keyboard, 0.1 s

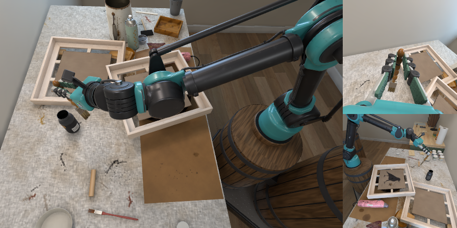R -292 494 360, -82 41 41, 44 -1 90, 16. Camera 1576, 8 87 49, 100 -9 0

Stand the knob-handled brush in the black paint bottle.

> a18 f1 w3 i2 j3 x8
